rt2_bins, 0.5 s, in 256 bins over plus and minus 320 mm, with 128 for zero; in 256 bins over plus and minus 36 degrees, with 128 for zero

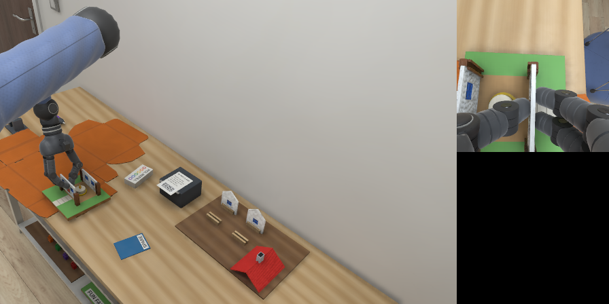R 677 10 92, -21 -32 -92, -91 42 7, 1, tips 0 -13 176, 15 10 178, -15 10 178. Camera -133 -790 1019, 78 22 -58, 33 -94 10

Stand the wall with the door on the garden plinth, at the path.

0 128 128 122 128 128 128 248 128 125 129 128 131 129 128 131 129
